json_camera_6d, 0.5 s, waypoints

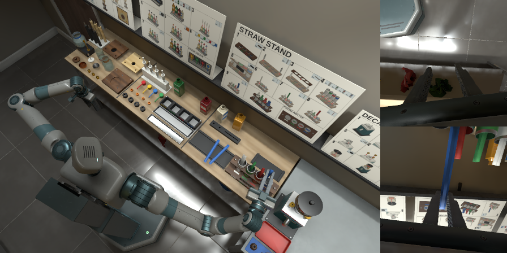R 397 234 1224, 46 -76 46, -89 -41 21, 16. L -652 -130 1657, 2 45 89, -88 -41 23, 55. Base. Camera 1488, -2 -46 -89
{"right": {"position": [0.397, 0.234, 1.224], "rotation": [-0.030, 0.507, 0.861, -0.888, -0.410, 0.211], "gripper": 0.016}, "left": {"position": [-0.652, -0.130, 1.657], "rotation": [-0.467, 0.791, -0.396, -0.884, -0.409, 0.225], "gripper": 0.055}, "base": [0.000, 0.000, 0.000]}

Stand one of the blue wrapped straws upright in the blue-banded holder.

{"right": {"position": [0.433, 0.238, 1.218], "rotation": [0.034, 0.430, 0.902, -0.882, -0.411, 0.229], "gripper": 0.000}, "left": {"position": [-0.652, -0.130, 1.657], "rotation": [-0.467, 0.791, -0.396, -0.884, -0.409, 0.226], "gripper": 0.055}, "base": [0.000, 0.000, 0.000]}
